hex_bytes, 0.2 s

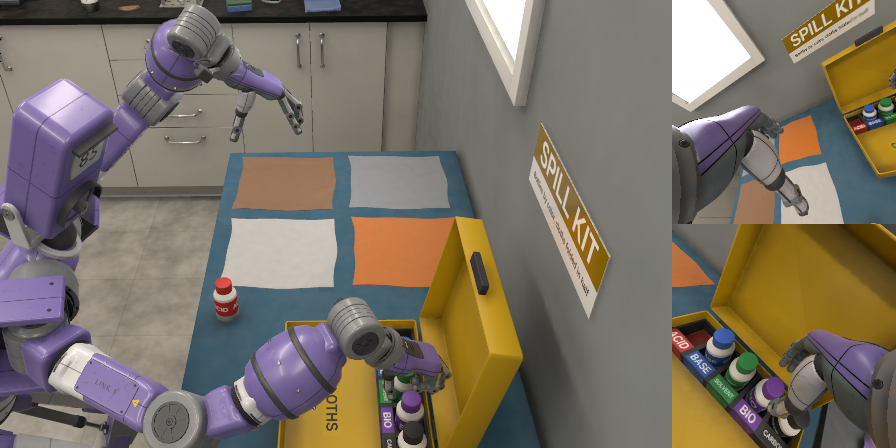R 123 911 707, 0 100 1, 96 0 27, 53, tips 15 13 125, 24 81 125, 6 81 125, -10 41 66. L -131 625 1067, 0 100 0, -96 0 -27, 96, tips 15 12 123, 21 -106 124, 4 -106 125, -13 -107 122. Base. Camera 1838, 0 62 78, 100 0 0

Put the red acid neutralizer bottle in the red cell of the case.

8967956EE8027F67AC6DC800800800800800800800800800800800800800800800800800800000800800800800800800800800800800800800800800800
